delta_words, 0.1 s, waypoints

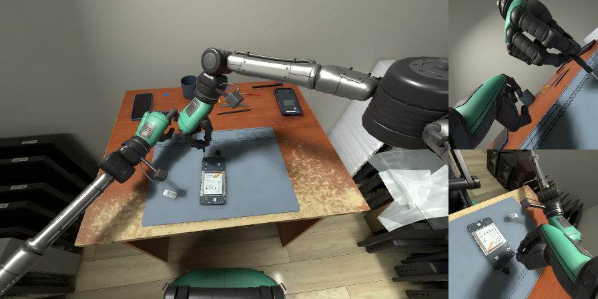R -61 413 331, 19 98 0, -89 17 -43, 0, tips 16 37 124, 21 50 122, 4 48 119, -9 33 67, -19 34 62. L -160 433 430, 24 63 73, -37 76 -53, 10, tips 17 -29 107, 18 -65 108, 7 -44 74, -10 -41 65, -21 -40 59. Base. Head 0 44. Camera 1258, 0 80 60, 100 0 0

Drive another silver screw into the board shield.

R right 1 tipaway 0t500507498i500497499m500498499r500499501l500500500 L right 0 tipaway 0 close 1t500499499i500500500m500500500r500500500l500500500 B501500500 E500500
